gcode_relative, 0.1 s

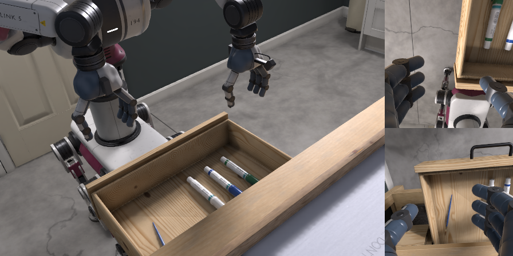R 594 -207 255, 0 0 -100, 0 100 0, 73, tips 0 -52 145, 23 39 147, 0 39 147, -23 39 147. L 627 174 176, -1 1 -100, 0 -100 -1, 74, tips 0 52 145, 23 -40 147, 0 -40 147, -23 -40 147. Camera 1278 -427 716, -68 44 -59, 60 79 -11

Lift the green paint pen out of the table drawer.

T1 G91 G1 X0.0 Y0.0 Z0.0 A0.0 B0.0 C0.0 S60.0
T1 M100 (thumb) 0.0 2.2 1.0
T1 M100 (index) 0.0 -3.0 0.1
T1 M100 (middle) 0.0 -3.0 0.1
T1 M100 (ring) 0.0 -3.0 0.1
T2 G91 G1 X11.6 Y-19.6 Z-6.7 A0.0 B0.0 C0.0 S56.3
T2 M100 (thumb) 0.0 -3.2 -0.3
T2 M100 (index) 0.0 1.1 0.0
T2 M100 (middle) 0.0 1.1 0.0
T2 M100 (ring) 0.0 1.1 0.0
